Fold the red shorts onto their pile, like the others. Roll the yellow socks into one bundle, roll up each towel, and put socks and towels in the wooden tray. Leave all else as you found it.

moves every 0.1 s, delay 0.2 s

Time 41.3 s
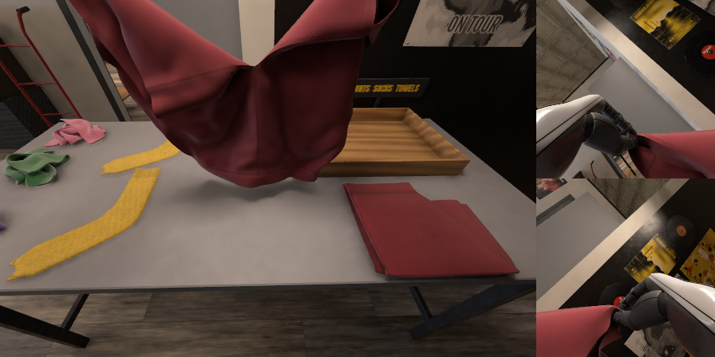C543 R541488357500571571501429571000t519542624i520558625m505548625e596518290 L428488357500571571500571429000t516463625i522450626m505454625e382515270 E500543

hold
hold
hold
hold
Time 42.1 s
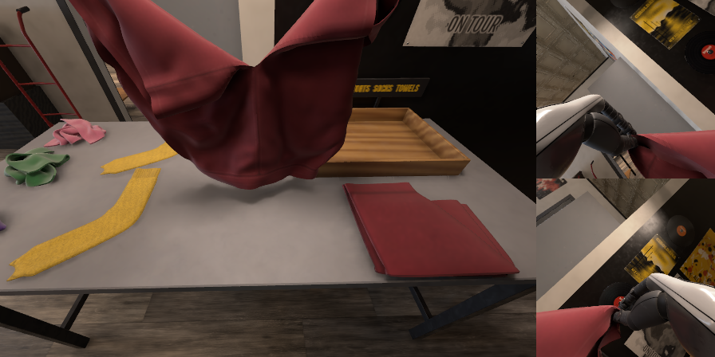C543 R541488357500571571501429571000t519542624i520558625m505548625e596518290 L428488357500571571500571429000t516463625i522450626m505454625e382515270 E500543

hold
hold
hold
hold
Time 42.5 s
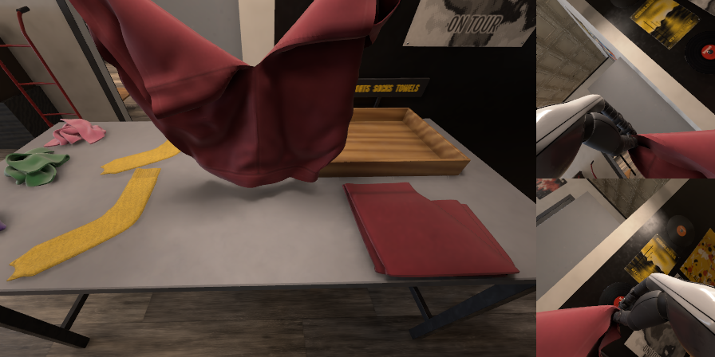C543 R541488357500571571501429571000t519542624i520558625m505548625e596518290 L428488357500571571500571429000t516463625i522450626m505454625e382515270 E500543

hold
hold
hold
hold
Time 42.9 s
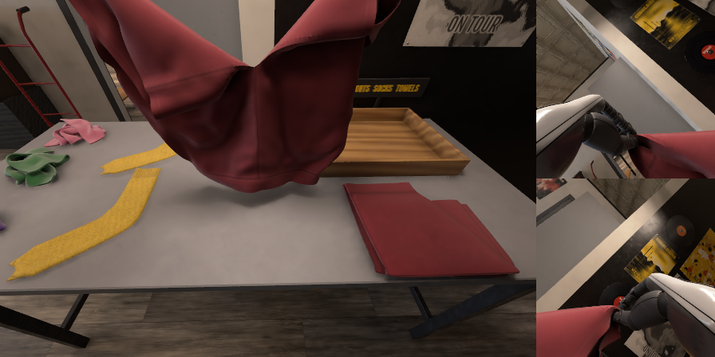C543 R541488357500571571501429571000t519542624i520558625m505548625e596518290 L428488357500571571500571429000t516463625i522450626m505454625e382515270 E500543

hold
hold
hold
hold
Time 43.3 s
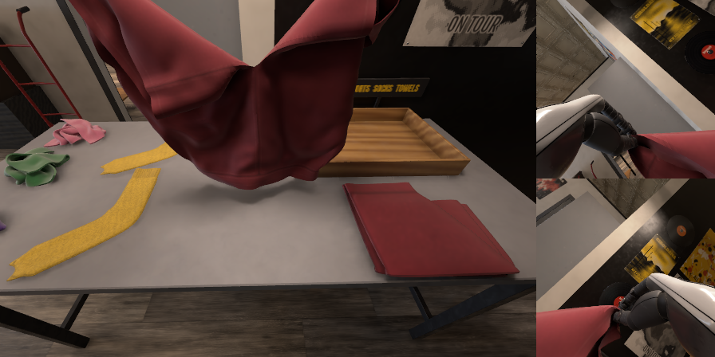C543 R541488357500571571501429571000t519542624i520558625m505548625e596518290 L428488357500571571500571429000t516463625i522450626m505454625e382515270 E500543

hold
hold
hold
hold
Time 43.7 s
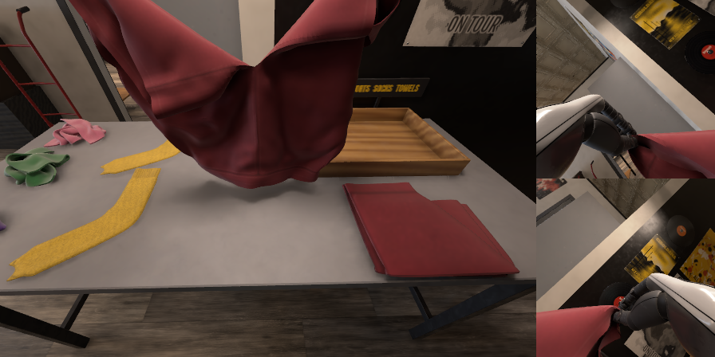C543 R541488357500571571501429571000t519542624i520558625m505548625e596518290 L428488357500571571500571429000t516463625i522450626m505454625e382515270 E500543

hold
hold
hold
hold
